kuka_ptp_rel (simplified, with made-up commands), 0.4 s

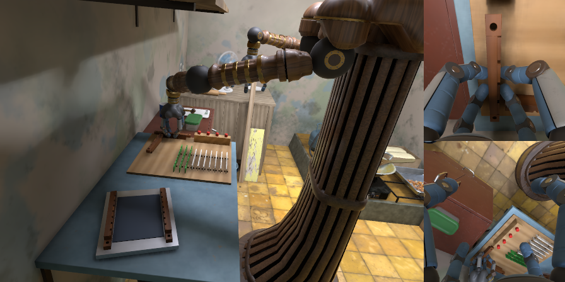R joints 97 83 -86 146 90 -98 -42, 372 -413 297, 0 0 -100, 0 100 0, 157, tips 0 -89 179, 89 0 179, 0 88 179, -88 0 179. L joints -2 73 -97 58 79 -75 26, 731 -151 41, 0 0 -100, -81 59 0, 29, tips 0 25 178, 24 -1 178, 1 -24 178, -24 1 178. Torso joints 456. Base. Camera 262 1150 665, 17 -89 -43, -97 -22 8

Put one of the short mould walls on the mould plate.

R: PTP_REL {A1 -0.08, A2 -0.04, A3 -0.14, A4 0.08, A5 -0.15, A6 0.02, A7 0.15}
R: GRIP(157.5)
L: PTP_REL {A1 5.43, A2 3.20, A3 -0.64, A4 8.61, A5 1.08, A6 -2.37, A7 3.23}
L: GRIP(14.4)
L: SET_thumb({thumb_x 0.0, thumb_y -0.4, thumb_z 1.0})
L: SET_index({index_x 1.5, index_y 0.6, index_z 0.5})
SET_torso({t1 1.1})
